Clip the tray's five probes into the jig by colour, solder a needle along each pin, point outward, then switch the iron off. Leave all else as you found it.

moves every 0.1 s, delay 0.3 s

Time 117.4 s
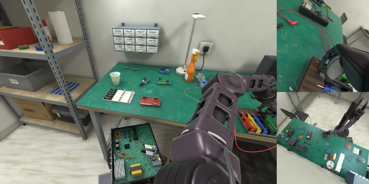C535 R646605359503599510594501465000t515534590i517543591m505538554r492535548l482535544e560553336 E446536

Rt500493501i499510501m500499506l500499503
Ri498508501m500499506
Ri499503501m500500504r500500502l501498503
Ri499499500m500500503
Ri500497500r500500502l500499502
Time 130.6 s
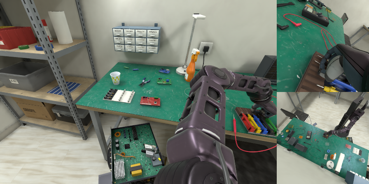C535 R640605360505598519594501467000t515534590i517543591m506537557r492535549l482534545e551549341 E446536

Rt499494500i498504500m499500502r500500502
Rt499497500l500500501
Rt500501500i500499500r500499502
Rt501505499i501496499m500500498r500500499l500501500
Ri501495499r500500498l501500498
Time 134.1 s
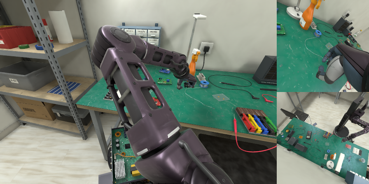C535 R548582384501600508587495549005t515527590i515552592m505537562r492534556l482533550e479520330 E446536

R444501518498481499500
R444501518498481499500e486484475
R444501518497481499500e488485477
R444501518497481499500e489488479
R444502518497481499500e489490481
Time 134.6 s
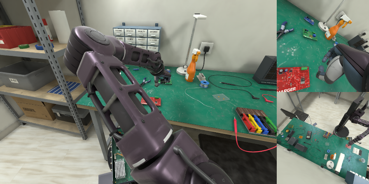C535 R523582391502600505568495573005t515527590i515552592m505537562r492534556l482533550e471521324 E446536

R444503518497482499500e493489483
R445506518497483499500e495489486
R447511517498486499500e493495489
R450517517499488499500e491502491
R451524516499492500500e490508493
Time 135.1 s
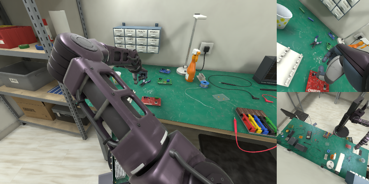C535 R493583399505600500538498593005t515527590i515552592m505537562r492534556l482533550e465524320 E446536

R453529516499495501500e489514495
R457533516500497501500e488518495
R461534515e487523495
R469528512e488519493
R478520510
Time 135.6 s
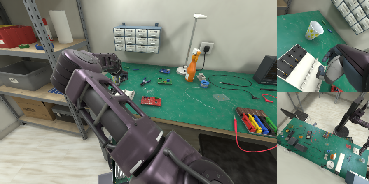C535 R468593405506600499523500597005t515527590i515552592m505537562r492534556l482533550e462537323 E446536

R488510507
R494505505
hold
hold
R498508505
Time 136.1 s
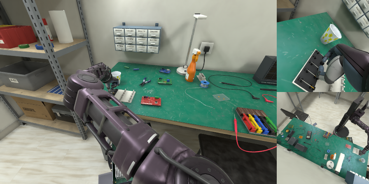C535 R458603408506600499522500598005t515527590i515552592m505537562r492534556l482533550e461548325 E446536

R498513504499500500500
R498515504
R497513504
R497509505
hold
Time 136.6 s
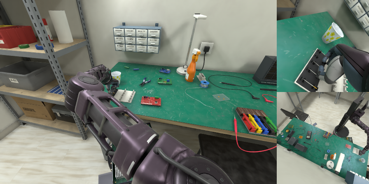C535 R458605408506600499522500598005t515527590i515552592m505537562r492534556l482533550e461549325 E446536

hold
hold
hold
hold
Rt500504500i501495500
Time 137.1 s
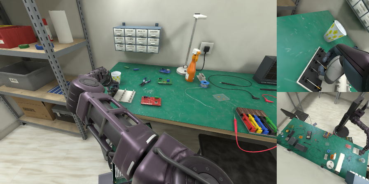C535 R458608408506600499522500598005t515527590i515552592m505537562r492534556l482533550e461551326 E446536

hold
Rt500504500i501495500
Rt500503500i500495500
Ri500495500
Rt500503500
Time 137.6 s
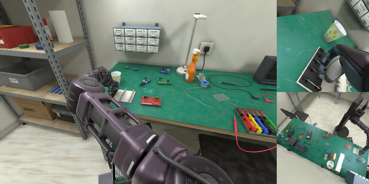C535 R458608408506600499522500598000t515530590i516548592m505537562r492534556l482533550e461551326 E446536

Rt500503500i501497499
Rt500501500
Rt500501499i500497499r500500499
R497499504t500503498i500496498m500500497r500500497l500500498
R498495504
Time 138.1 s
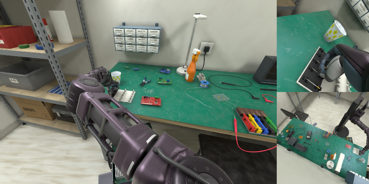C535 R458608408506600499522500598000t515533591i516543592m505537562r492534556l482533550e461551326 E446536

R497489504t501504498i501496498
R498485504m500500497r500500498l501500498
R503479503r500500498
R510474500m500500497r500500498l501500498e494456483
R523470496499501500500e497447480
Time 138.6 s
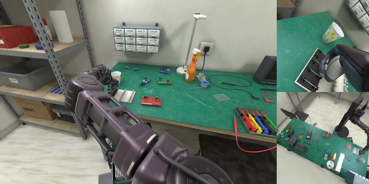C535 R458604408506600499522500598000t515533590i516542592m505537559r492534553l482533548e461549325 E446536

R535470493m500500498r500500498l500501498e501443478
R543472491500502500500e504445477
R546476490500505500500e507449478
R550482489500509500500
R552489489501512500500m500501499r499501499l500501499
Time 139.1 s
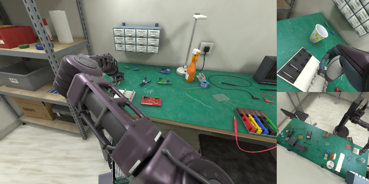C535 R472588404505600498523500597000t515533590i517542592m505537555r492534550l483534545e463531322 E446536

R553495489502516501500
R554499488502519501500e507475487
R556501488502521501500e508478491
R555502488502520501500
R555502488502520501500
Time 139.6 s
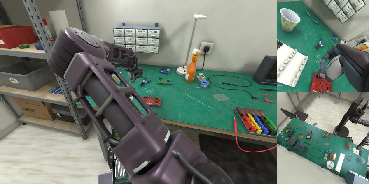C535 R499582397503600500545498589000t515533590i517542592m505538554r491535548l482535544e468520320 E446536

R555502488502520501500
R556501488502521501500e515484501
R556501488502521501500e518484503
R556502488502521501500e520486505
R555502488502520501500
